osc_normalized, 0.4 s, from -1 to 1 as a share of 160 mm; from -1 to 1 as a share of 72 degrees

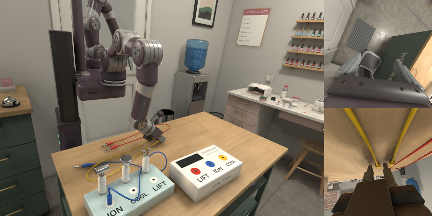R 233 -389 23, 69 23 -69, -31 95 1, 31. L 300 255 263, 28 -9 -96, 41 -89 21, 94. Base. Camera -213 -1046 499, 52 77 -36, 85 -53 9

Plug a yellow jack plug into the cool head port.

[0.004, 0.000, -0.001, -0.004, 0.002, 0.001, 1.00, 0.000, 0.000, 0.000, 0.000, 0.000, 0.000, -1.00, 0.000, 0.000, 0.000]
